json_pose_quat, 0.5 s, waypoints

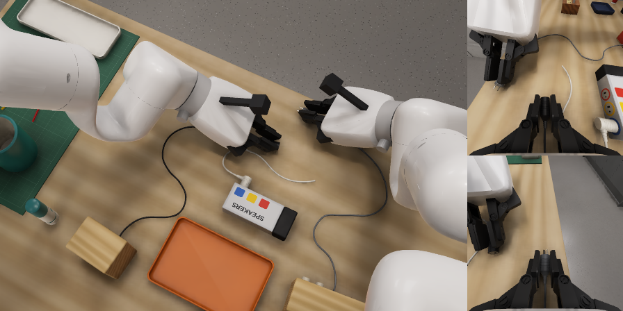R 632 -177 33, 15 78 -60, 98 -18 1, 15. L 552 -105 33, 1 -83 -56, -100 -4 4, 15. Camera 209 -168 896, 32 12 -94, 34 -94 0
{"right": {"position": [0.632, -0.177, 0.033], "rotation": [0.281, -0.685, -0.577, -0.344], "gripper": 0.015}, "left": {"position": [0.552, -0.105, 0.033], "rotation": [0.339, 0.643, -0.604, 0.327], "gripper": 0.015}}

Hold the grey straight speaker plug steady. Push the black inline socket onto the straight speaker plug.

{"right": {"position": [0.609, -0.170, 0.126], "rotation": [0.218, -0.615, -0.651, -0.387], "gripper": 0.000}, "left": {"position": [0.574, -0.084, 0.115], "rotation": [0.530, 0.693, -0.470, 0.134], "gripper": 0.000}}
